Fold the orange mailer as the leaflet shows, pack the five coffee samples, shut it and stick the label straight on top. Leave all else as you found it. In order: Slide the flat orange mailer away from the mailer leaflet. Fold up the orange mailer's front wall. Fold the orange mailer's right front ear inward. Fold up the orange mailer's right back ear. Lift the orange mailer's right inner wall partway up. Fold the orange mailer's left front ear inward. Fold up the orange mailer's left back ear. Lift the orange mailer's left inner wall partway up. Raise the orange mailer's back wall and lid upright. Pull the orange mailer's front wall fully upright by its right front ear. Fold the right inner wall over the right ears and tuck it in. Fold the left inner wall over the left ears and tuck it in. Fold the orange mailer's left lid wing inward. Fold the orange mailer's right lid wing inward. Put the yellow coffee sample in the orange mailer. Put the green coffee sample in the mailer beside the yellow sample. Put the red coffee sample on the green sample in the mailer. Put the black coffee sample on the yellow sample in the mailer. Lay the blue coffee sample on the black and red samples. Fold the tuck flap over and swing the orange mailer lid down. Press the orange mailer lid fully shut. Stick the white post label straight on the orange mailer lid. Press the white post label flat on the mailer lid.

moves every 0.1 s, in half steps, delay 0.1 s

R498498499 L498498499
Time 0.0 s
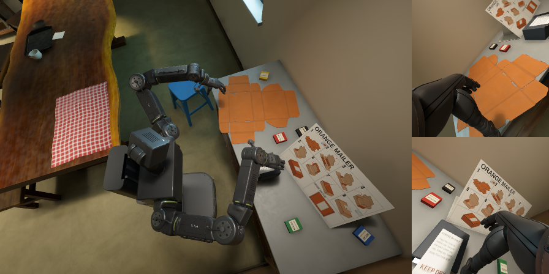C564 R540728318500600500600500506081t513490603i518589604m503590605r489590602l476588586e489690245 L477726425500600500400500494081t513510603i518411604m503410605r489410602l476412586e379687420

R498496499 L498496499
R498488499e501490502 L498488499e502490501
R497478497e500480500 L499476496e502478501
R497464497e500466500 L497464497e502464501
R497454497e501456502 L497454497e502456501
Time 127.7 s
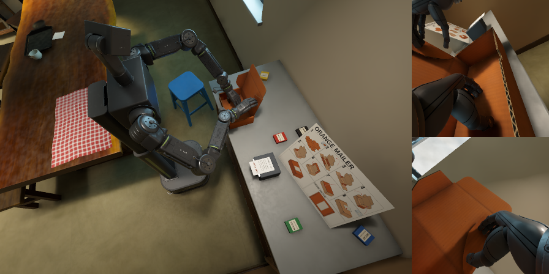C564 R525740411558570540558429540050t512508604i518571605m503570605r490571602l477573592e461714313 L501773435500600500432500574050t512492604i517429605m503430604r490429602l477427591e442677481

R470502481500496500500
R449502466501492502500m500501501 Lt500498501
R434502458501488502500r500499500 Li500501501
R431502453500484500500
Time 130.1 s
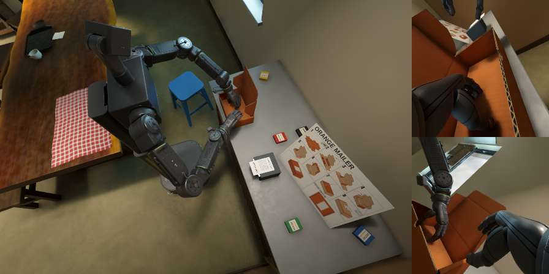C564 R503741392543571556543429556050t512508604i518570605m503570605r489571602l477573592e448706288 L501773435500600500433500574050t512493604i517429605m503431605r490429602l477427591e429697487

Le450590477
L494518502e451588466
Le453586457
Le456584448
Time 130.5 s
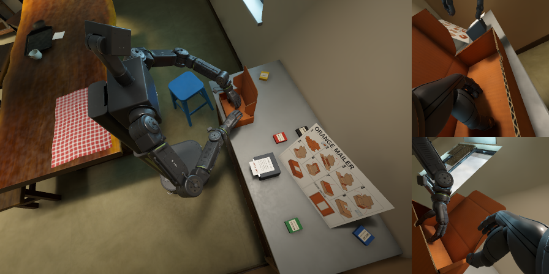C564 R503741392543571556543429556050t512508604i518570605m503570605r489571602l477573592e448706288 L501773435500600500432500574050t512493605i517430605m503431605r490429602l477427591e421711482

L495518504t501496500i500501501e457580437
Lt501495500e461574428
L493518504e470558436
Lm500499500e480536458
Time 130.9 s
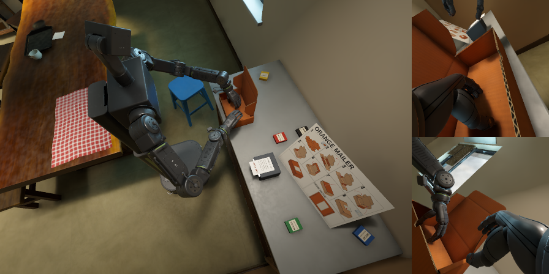C564 R503741392543571556543429556050t512508604i518570605m503570605r489571602l477573592e448706288 L501772435500600500432500574049t512492605i517429606m503431605r490429602l477427591e416723472

hold
hold
Lt501497500
hold
R498498494 L495514504
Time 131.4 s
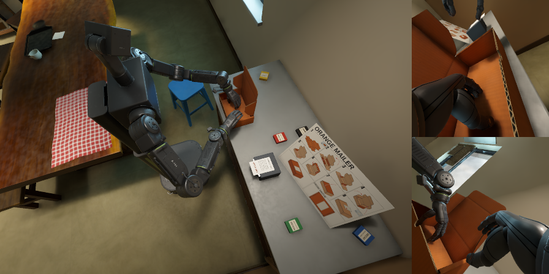C564 R503741392543571556543429556050t512508604i518570605m503570605r489571602l477573592e448707288 L500773435500600500432500574049t512492604i517429606m503430605r490429602l477427591e415724470

R493486458495500505500 L495486504
R488474418492500508500 L495452504t501498500
R481464387488500510500 L496418501501498498500
R476460376486502510500 L491402498499494496500t500503500i501499499m500499500
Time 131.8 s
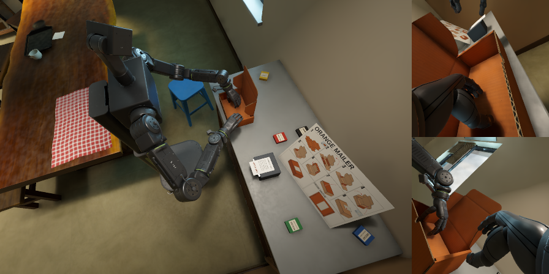C564 R502738381540575553546433559050t512508604i518570605m503570605r489571602l477573592e445697279 L500766435500600500432500574046t513489605i517430606m503430605r490429602l477427591e414724472

R477458374484502511500 L482418495496482493500
R480460375484502511500 L476440496493468491500t500502500
R482462376485500513500 L472460495492460488500
R480462377485500513500 L471468494492458486500
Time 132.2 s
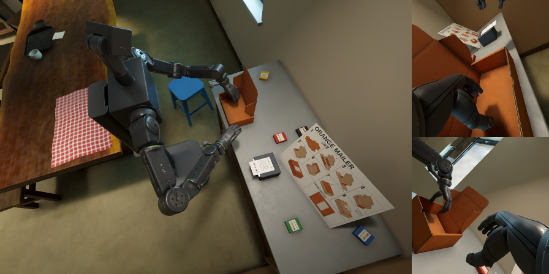C564 R498731358536581546550442564050t512508604i518570605m503570605r489571602l477573592e437675267 L497754434505600498422505562050t513492605i518429605m503429605r490429602l477427591e409725475

R480462375485500513500e470342488 L469472492492458486500
R478462375484502511500e477338506 L467474493492456486500
R478462377487500512500 L465474500490456486500
R478464386487500512500 L462476513492460486500
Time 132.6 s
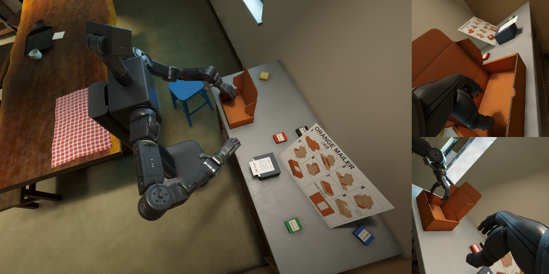C564 R495725336531587538555451568050t512508604i518570605m503570605r489571602l477573592e432646266 L492749433515599495409515539050t513492605i518429605m503429605r490429602l477427591e399730472

R484474421490498509500 L455480546492474488500
R489486461 L446486582495490491500
R495494489 L441490608496504493500
L437488617498510492500
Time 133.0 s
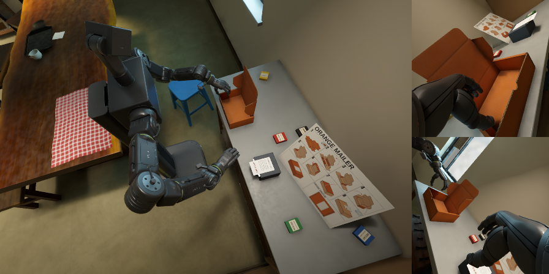C564 R493722326527590535556456570050t512508604i518570605m503570605r489571602l477573592e431634270 L484746444521597493407522529050t513492605i518429605m503429605r490429602l477427591e385729479

R498498501 L432476613497510490500
L425464604497506490500e399428578
L419454595497502488500e395418569
L416448592495500489500e392408559
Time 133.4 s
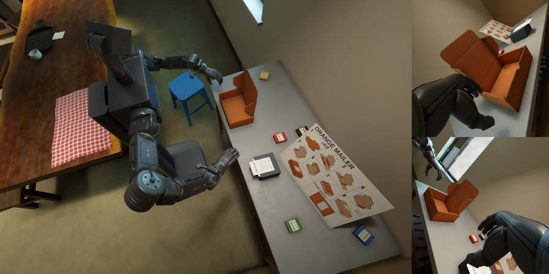C564 R493722326527590534556456570050t512508604i518570605m503570605r489571602l477573592e432634270 L472741463527596491410529532050t513492605i518429605m503429605r490429602l477427591e368717493

L415446590495500489500
L417446590495500489500
L419446589497498488500e399416510
L419446589497498488500e404456477
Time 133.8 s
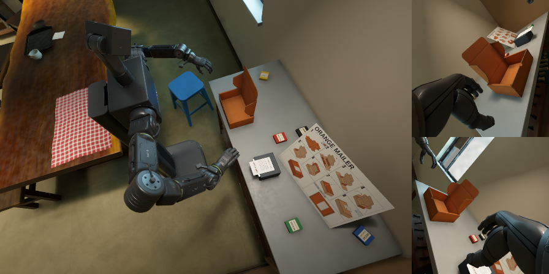C564 R493722326527590534556456570050t512508604i518570605m503570605r489571602l477573592e432634270 L457731478534593488412536531050t513492605i518429605m503429605r490429602l477427591e349699500

L417446590496498487500
L418450587497498488500
L441466562498500492500
L468484534499500496500
